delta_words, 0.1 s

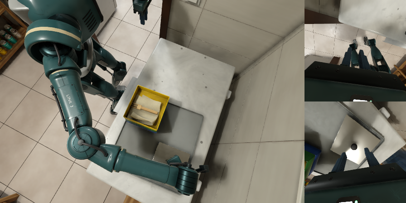R 104 665 -89, 0 100 0, 43 0 -90, 55. L -32 570 609, 0 100 -1, -37 -1 -93, 22. Base. Camera 779, 2 95 30, 100 -2 0

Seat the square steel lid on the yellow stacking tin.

R down 4 away 1 tipaway 0 L right 0 B500500500
